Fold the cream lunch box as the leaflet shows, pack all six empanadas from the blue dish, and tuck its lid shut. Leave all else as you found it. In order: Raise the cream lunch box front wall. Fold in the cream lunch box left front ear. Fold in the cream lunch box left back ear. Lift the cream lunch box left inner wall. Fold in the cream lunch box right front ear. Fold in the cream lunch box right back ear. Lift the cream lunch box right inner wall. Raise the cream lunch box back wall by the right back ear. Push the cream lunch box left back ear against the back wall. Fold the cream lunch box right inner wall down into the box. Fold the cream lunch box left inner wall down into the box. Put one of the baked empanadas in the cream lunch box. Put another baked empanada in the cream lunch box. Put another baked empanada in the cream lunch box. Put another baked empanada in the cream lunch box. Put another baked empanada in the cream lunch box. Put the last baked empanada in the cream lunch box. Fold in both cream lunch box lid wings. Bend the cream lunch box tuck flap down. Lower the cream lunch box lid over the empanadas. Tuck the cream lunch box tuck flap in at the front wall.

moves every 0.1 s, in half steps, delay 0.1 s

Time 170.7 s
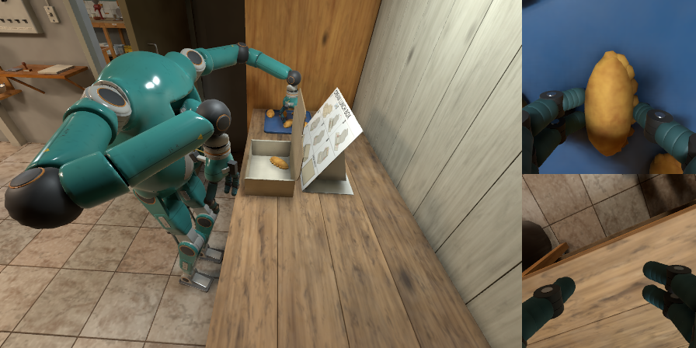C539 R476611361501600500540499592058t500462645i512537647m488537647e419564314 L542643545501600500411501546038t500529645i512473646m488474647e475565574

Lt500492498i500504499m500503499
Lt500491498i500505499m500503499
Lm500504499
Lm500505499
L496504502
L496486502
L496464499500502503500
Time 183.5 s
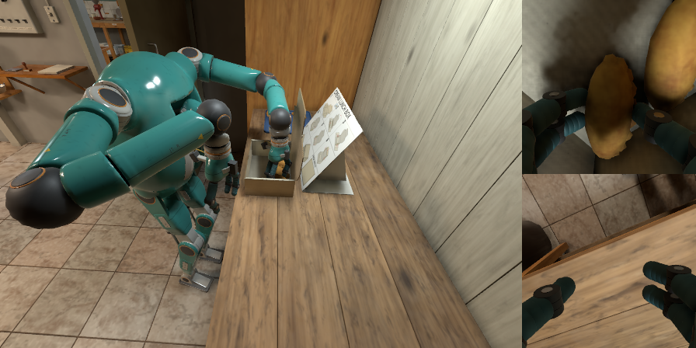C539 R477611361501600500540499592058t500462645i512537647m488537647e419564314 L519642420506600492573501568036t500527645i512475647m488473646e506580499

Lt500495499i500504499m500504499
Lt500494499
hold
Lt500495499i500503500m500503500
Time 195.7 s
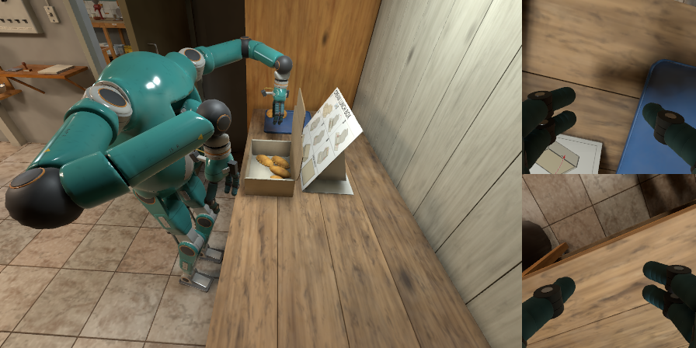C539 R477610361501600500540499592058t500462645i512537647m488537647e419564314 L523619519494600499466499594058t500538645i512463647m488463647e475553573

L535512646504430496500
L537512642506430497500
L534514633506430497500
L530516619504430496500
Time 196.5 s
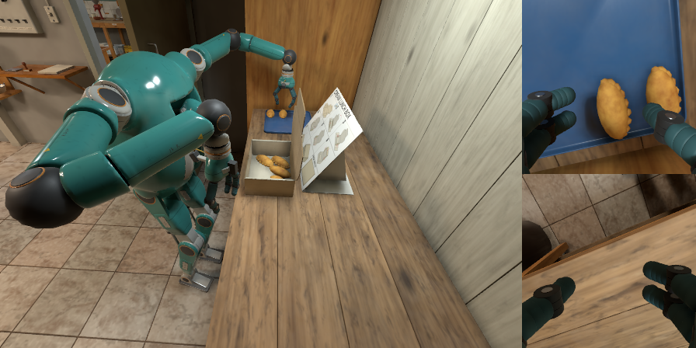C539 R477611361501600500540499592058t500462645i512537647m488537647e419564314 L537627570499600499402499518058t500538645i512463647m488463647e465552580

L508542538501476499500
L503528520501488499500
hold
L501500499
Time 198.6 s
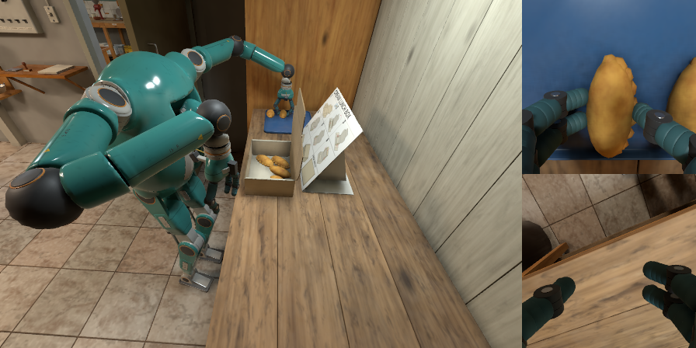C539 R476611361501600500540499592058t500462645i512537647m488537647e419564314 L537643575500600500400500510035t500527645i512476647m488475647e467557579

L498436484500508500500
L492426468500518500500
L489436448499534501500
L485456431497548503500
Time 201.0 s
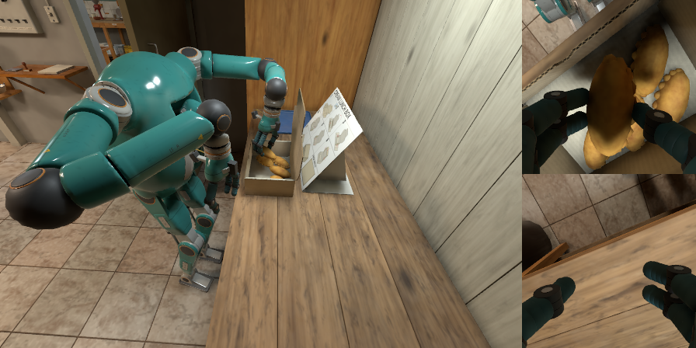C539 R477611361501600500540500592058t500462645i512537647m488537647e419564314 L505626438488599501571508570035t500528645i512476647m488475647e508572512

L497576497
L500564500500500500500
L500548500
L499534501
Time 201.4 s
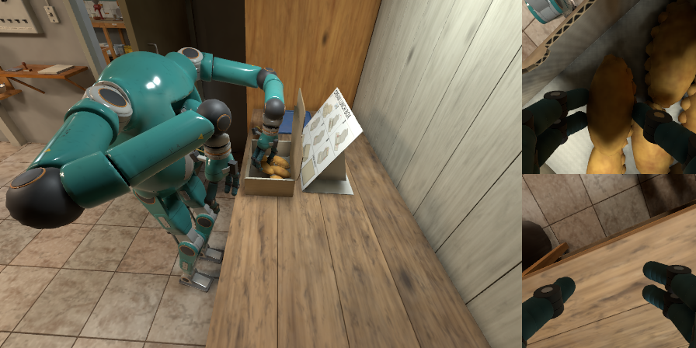C539 R477611361501600500540499592058t500462645i512537647m488537647e419564314 L504640437487599501572508568035t500528645i512476647m488475647e507580512

L500518500
L500506500
Lt500494499m500506499
hold
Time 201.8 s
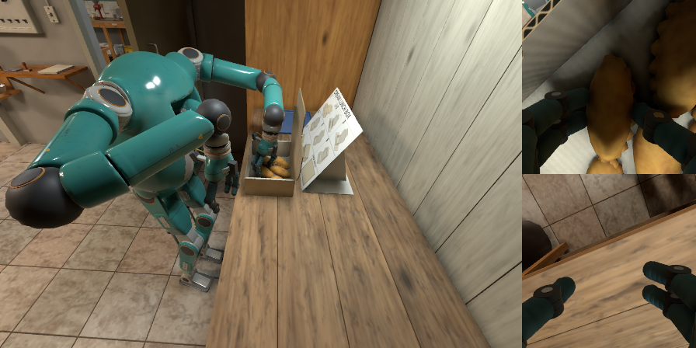C539 R476611361501600500540499592058t500462645i512537647m488537647e419564314 L505642437488599501572508569034t500527645i512477646m488475647e507581512

Lt500495499i500503499m500505499
Lt500499500i500501500m500501500
Lt500501500i500499500m500499500
Lt500503500i500498500m500498500
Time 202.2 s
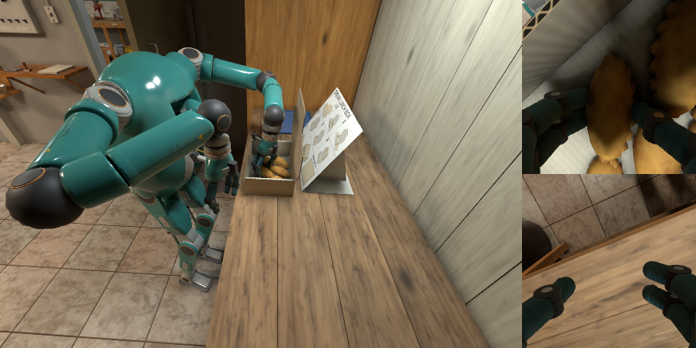C539 R476611361501600500540499592058t500462645i512537647m488537647e419564314 L505642437488599501572508569036t500527645i512476647m488474647e507581512

Lt500504500i500497500m500497500
Lt500505500i500496500m500496500
Lt500511501i500489500m500490500
Lt500512501
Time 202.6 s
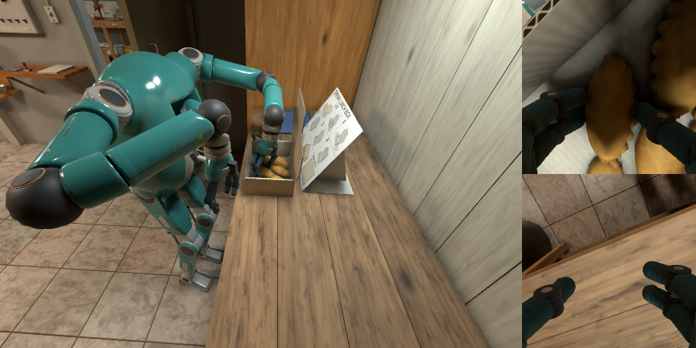C539 R476611361501600500540499592058t500462645i512537647m488537647e419564314 L504643437488599501572508569049t500534645i512468647m488467647e507581512

Lt500512500
Lt500510500
L501500501
L501482501
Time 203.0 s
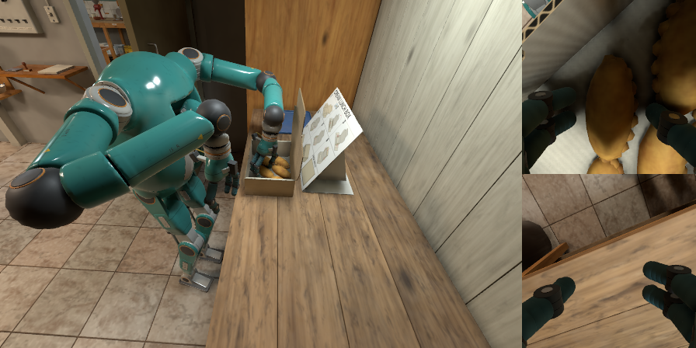C539 R477611361501600500540499592058t500462645i512537647m488537647e419564314 L504642437488599501572508569063t500544645i512464647m488463647e507581512

L501460501e506472503
L500430500t500496500e507456501
L500410503t500494500e507450504
L502412518500490500500t500494500e505452521
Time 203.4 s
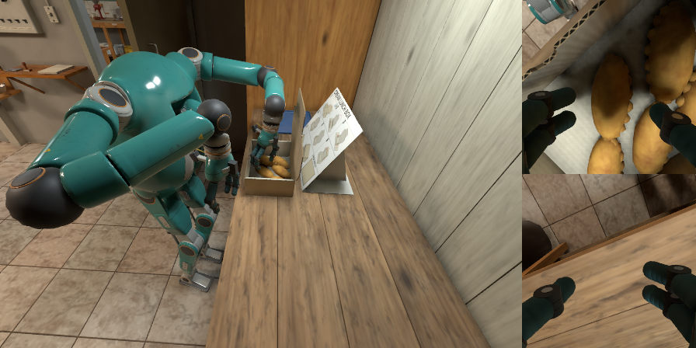C539 R476611361501600500540499592058t500462645i512537647m488537647e419564314 L505626438488599501572508569060t500541645i512464647m488463647e508572512

L504428542501474499500
L508456573504456498500
L511486599504442498500
L512500621504436498500
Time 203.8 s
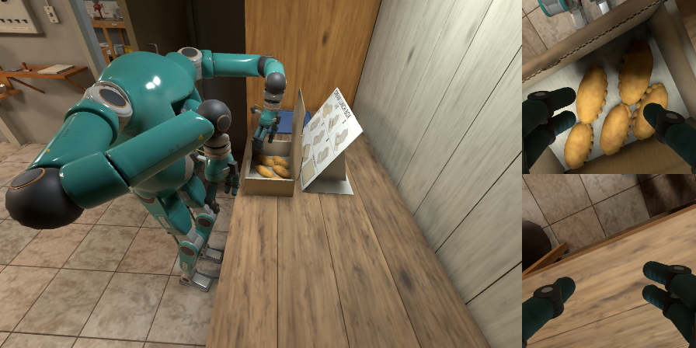C539 R477611361501600500540499592058t500462645i512537647m488537647e419564314 L507618456490599499542506591058t500539645i512464647m488463647e506566528

L511500637504436498500
L513500644506436500500
L513500647506436500500e420464625
L514500645504436498500e409456614
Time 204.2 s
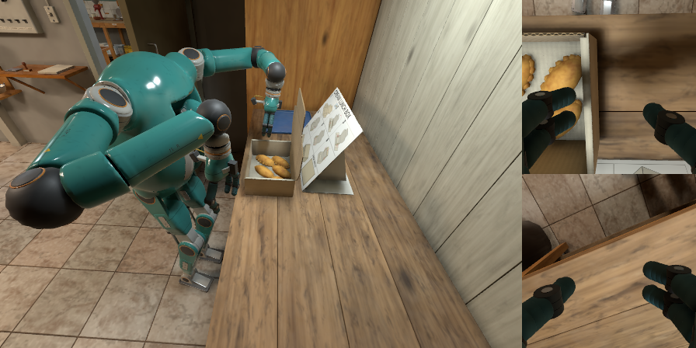C539 R477611361501600500540499592058t500462645i512537647m488537647e419564314 L510618484491600497500503600058t500539645i512464647m488463647e492561558

L513502641506436497500e404456596
L513504647507434498500
L513504650506436500500
L514508654506436497500
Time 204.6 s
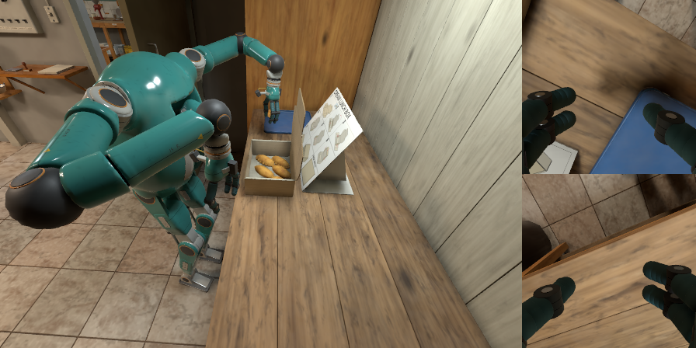C539 R477611361501600500540499592058t500462645i512537647m488537647e419564314 L513619520495600496446501584058t500539645i512464647m488463647e470551577

L514510654506436497500
L513512650507436498500
L513514641506436497500
L511518626506436497500
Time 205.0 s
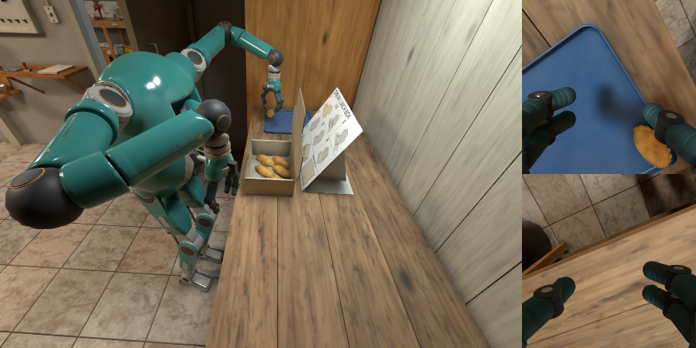C539 R476611361501600500540499592058t500462645i512537647m488537647e419564314 L517622549498600497416500554058t500539645i512464647m488463647e453542582

L510518611506436497500
L508520593504440498500
L505524573504448498500
L504536554504462498500
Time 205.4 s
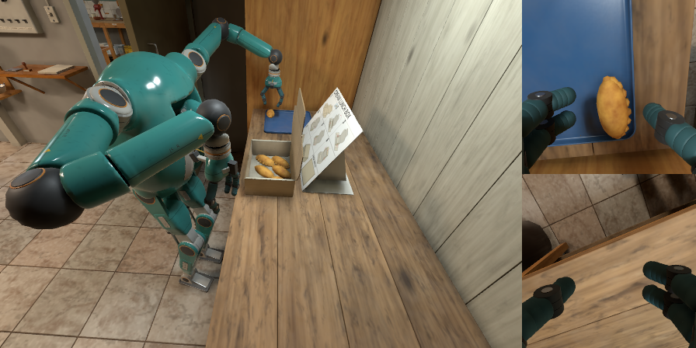C539 R477611361501600500540499592058t500462645i512537647m488537647e419564314 L519628572500600499400500507058t500539645i512464647m488463647e450540583

L504542537504476498500
L501528520503488500500
L500510506
hold
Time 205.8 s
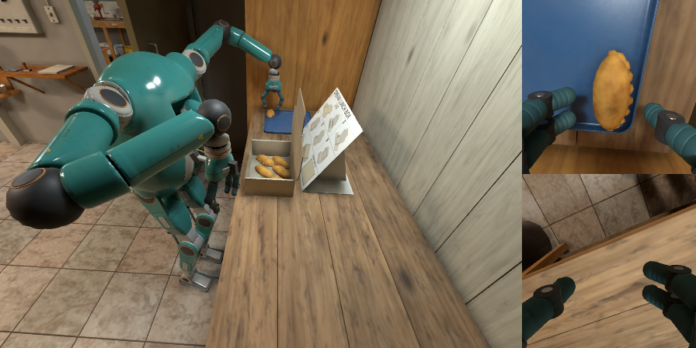C539 R477611361501600500540499592058t500462645i512537647m488537647e419564314 L519633576500600500400500499058t500539645i512464647m488463647e452542583

hold
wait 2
L501498501
L501496501
hold
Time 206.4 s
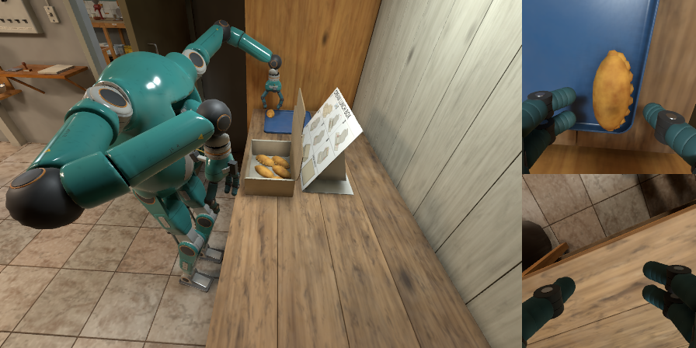C539 R477611361501600500540499592058t500462645i512537647m488537647e419564314 L519632576500600500400500499058t500539645i512464647m488463647e452542583

hold
hold
L496522499
L494540500500502500500
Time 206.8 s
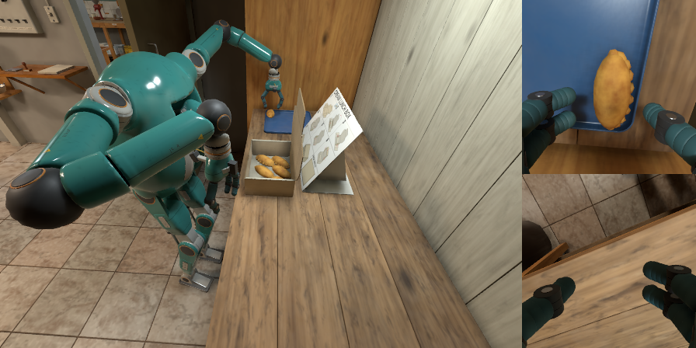C539 R477611361501600500540499592058t500462645i512537647m488537647e419564314 L519634576500600500400500499058t500539645i512464647m488463647e452543583

L496536502
L500522500500502500500
L507510498
L516504501
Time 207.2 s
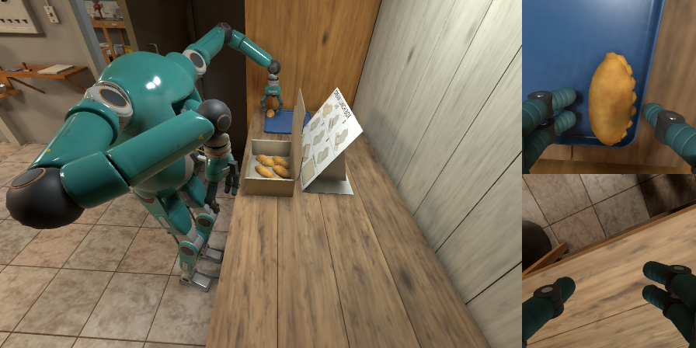C539 R477611361501600500540499592058t500462645i512537647m488537647e419564314 L519640576500600500400500501058t500539645i512464647m488463647e454546583

L527500501
L531500499
L520500499
hold
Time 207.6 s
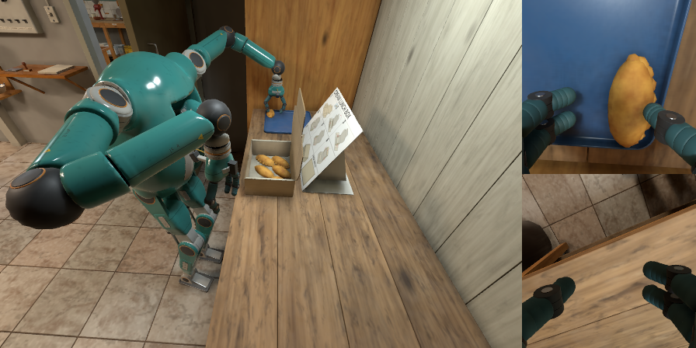C539 R477611361501600500540500592058t500462645i512537647m488537647e419564314 L525640576500600500400500501058t500539645i512464647m488463647e457549582

hold
L500500500
L500502500t500496500i500504500m500504500
L497508500t500495500i500505500m500505500
L493514502t500500501i500505500m500505500
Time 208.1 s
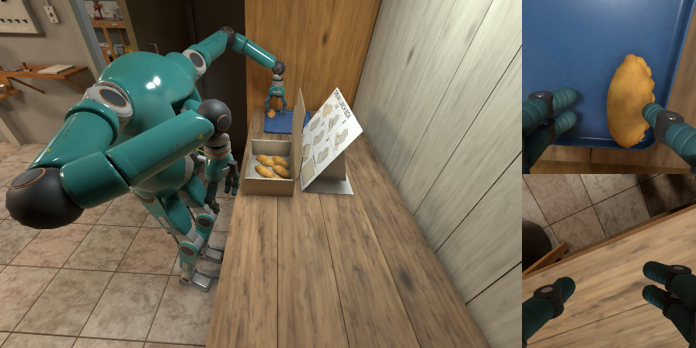C539 R477611361501600500540499592058t500462645i512537647m488537647e419564314 L524640576500600500400500501053t500536645i512466647m488466647e457549583

L492518500t500502500i500505500m500506500
L492522500i500505500m500506499
L496518502i500505500m500506500
Li500505500m500506500
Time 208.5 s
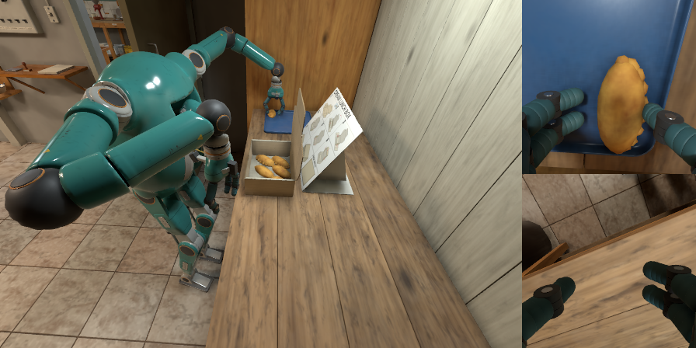C539 R477611361501600500540499592058t500462645i512537647m488537647e419564314 L523643576500600500400500501048t500538645i512473646m488473647e457550583

Li500505500m500505500
Li500505500m500505500
Li500505500m500505500
Li500505500m500505500
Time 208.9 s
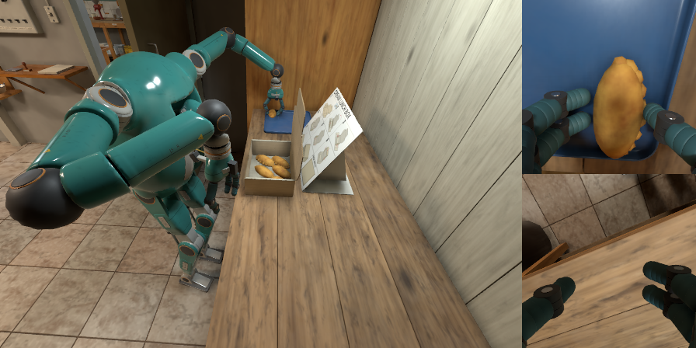C539 R476611361501600500540499592058t500462645i512537647m488537647e419564314 L523643576500600500400500501043t500538645i512478646m488478647e457550583

Li500505500m500505500
Li500505500m500505500
Li500505500m500501500
Li500505500
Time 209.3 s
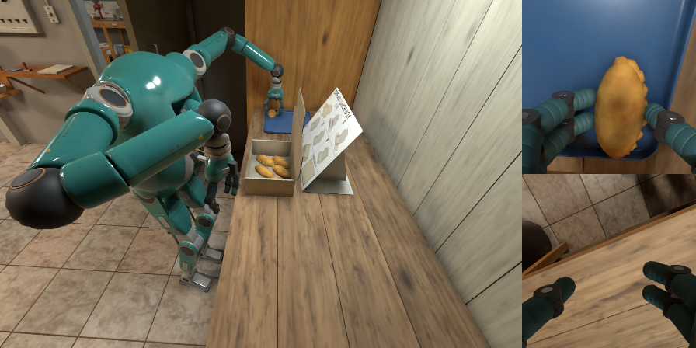C539 R477611361501600500540499592058t500462645i512537647m488537647e419564314 L523643576500600500400500501040t500539645i512483647m488481647e457550583

Li500501500m500501500
Lt500495500i500501499m500504499
Lt500492499i500503498m500506498
hold
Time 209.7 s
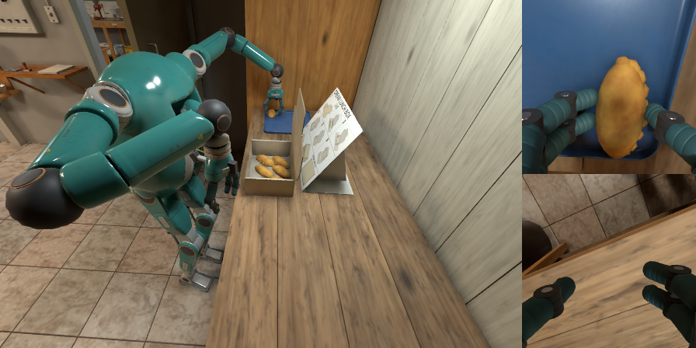C539 R477611361501600500540499592058t500462645i512537647m488537647e419564314 L523643576500600500400500501037t500537645i512484646m488483646e457550583

L500498500t500493499i500505499m500506498
L500480500
L501458496499502499500
L500438483499508499500
L498426468500518500500
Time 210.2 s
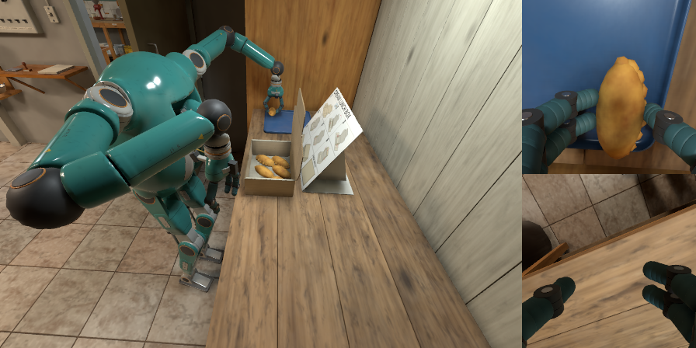C539 R477611361501600500540499592058t500462645i512537647m488537647e419564314 L523637575500600500400500502036t500537645i512484646m488483646e455546583

L494438448497532500500
L494456428496544499500
L492470410496552499500
L490474394496556499500
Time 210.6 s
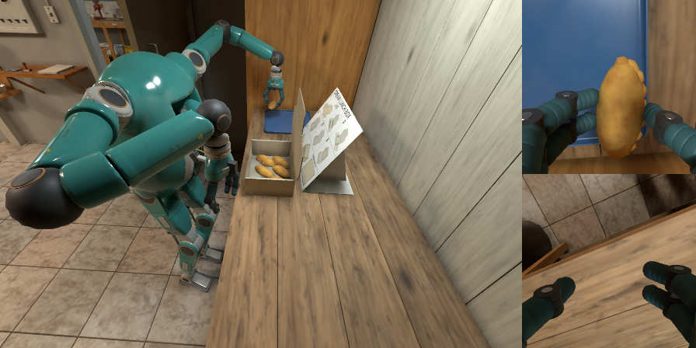C539 R477611361501600500540500592058t500462645i512537647m488537647e419564314 L521625562501600498404502529036t500537645i512485646m488483646e453542582

L487478377496558499500
L485480367496556499500
L486482360497556500500e555524486
L486486355496556499500
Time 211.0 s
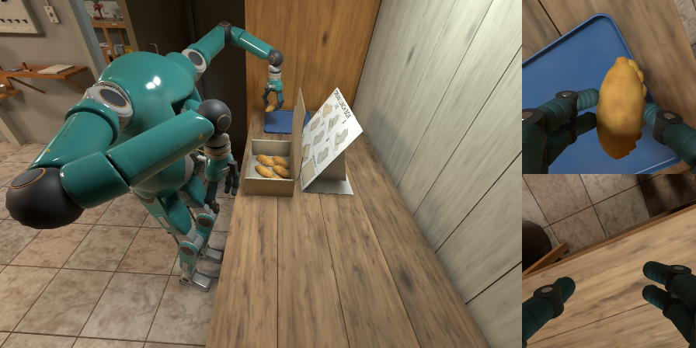C539 R476611361501600500540500592058t500462645i512537647m488537647e420564314 L517620530501600496430504571036t500537645i512485646m488483646e461546580

L486488352494556500500
L484490353494556500500
L485496356496556499500
L486498360496554499500e594540421
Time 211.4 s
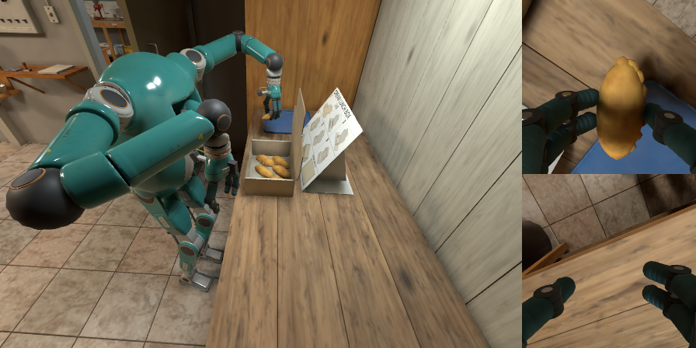C539 R477611361501600500540500592058t500462645i512537647m488537647e420564314 L514618502500600493462506592036t500537645i512485646m488483646e481556569

L486498358494556500500e589534405
L486500355496556499500e585534390
L482504351496556499500e580534377
L483502349494556500500e568526366
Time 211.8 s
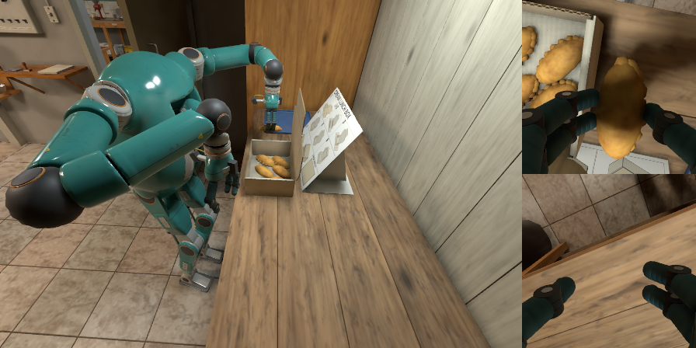C539 R477611361501600500540500592058t500462645i512537647m488537647e419564314 L510617470497600492504509600036t500537645i512485646m488483646e500564545

L484498353494556497500e551518364
L485498362494556497500e534510367
L484500380496556499500
L487504400496554499500
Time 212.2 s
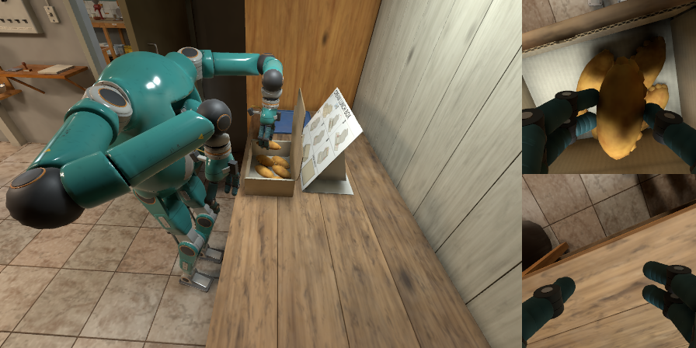C539 R477611361501600500540500592058t500462645i512537647m488537647e419564314 L506617438494599491546511588036t500537645i512485646m488483646e508566516

L492522424496544499500
L494544445496532499500
L496566469496520499500
L498576487497510500500
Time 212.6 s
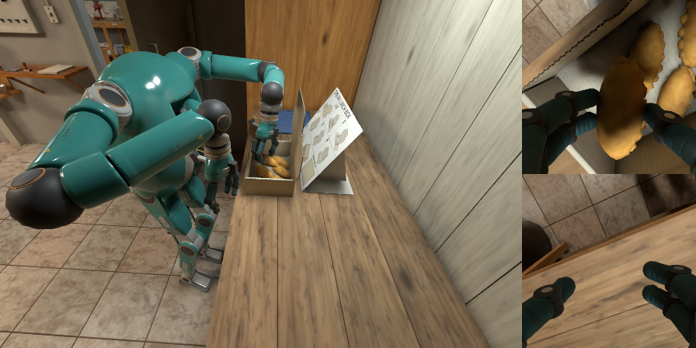C539 R477611361501600500540500592058t500462645i512537647m488537647e419564314 L504626422492599491571512569036t500537645i512485646m488483646e508572503

L499574499
L497562500
L499548501
L500534500
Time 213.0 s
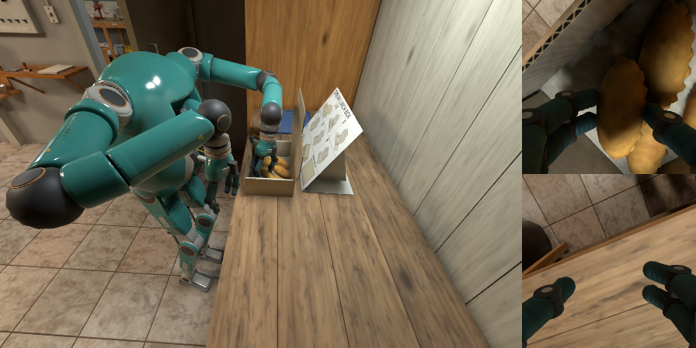C539 R477611361501600500540499592058t500462645i512537647m488537647e419564314 L504640421492599490572513568036t500536645i512484647m488483646e507580503

L500522503
hold
hold
L500506500500500500500t500497500i500502499m500503499
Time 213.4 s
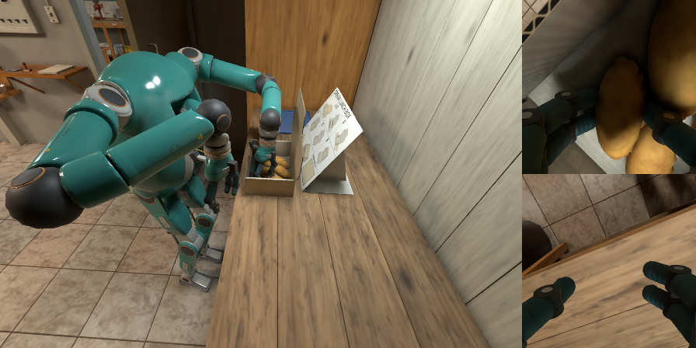C539 R476611361501600500540499592058t500462645i512537647m488537647e419564314 L504642422492599490572512568036t500536645i512484647m488483646e506581502

Lt500501500i500501500m500501500
Lt500502500i500499500m500498500
Lt500503500i500497500m500497500
Lt500504501i500496500m500496500
